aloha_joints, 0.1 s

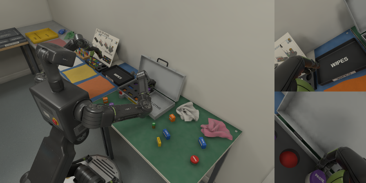R joints 65 19 -59 69 -144 72 -138, 658 -110 42, 0 -1 -100, 100 2 0, 29, tips 15 23 125, 24 67 125, 6 66 126, -10 43 56, -22 42 51. L joints 73 56 -42 106 64 -97 36, 514 301 246, 0 0 -100, -100 0 0, 96, tips 15 12 123, 21 -106 124, 4 -106 125, -13 -107 122, -28 -104 102. Torso joints 357. Base. Camera -298 -767 937, 61 49 -62, 61 -79 -2
[1.280, 0.972, -0.734, 1.846, 1.113, -1.689, 0.634, 1.00, 0.015, 0.012, 0.123, 0.021, -0.106, 0.124, 0.004, -0.106, 0.125, -0.013, -0.107, 0.122, -0.028, -0.104, 0.102, 1.138, 0.326, -1.035, 1.205, -2.519, 1.263, -2.417, 0.30, 0.015, 0.023, 0.125, 0.024, 0.067, 0.125, 0.006, 0.066, 0.126, -0.010, 0.043, 0.056, -0.022, 0.042, 0.051, 0.357, 0.000, 0.000, 0.000]

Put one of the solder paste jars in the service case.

[1.280, 0.972, -0.734, 1.846, 1.113, -1.689, 0.634, 1.00, 0.015, 0.012, 0.123, 0.021, -0.106, 0.124, 0.004, -0.106, 0.125, -0.013, -0.107, 0.122, -0.028, -0.104, 0.102, 1.134, 0.325, -1.038, 1.200, -2.523, 1.254, -2.416, 0.15, 0.017, 0.037, 0.122, 0.023, 0.060, 0.124, 0.006, 0.060, 0.124, -0.010, 0.042, 0.056, -0.021, 0.042, 0.051, 0.357, 0.000, 0.000, 0.000]
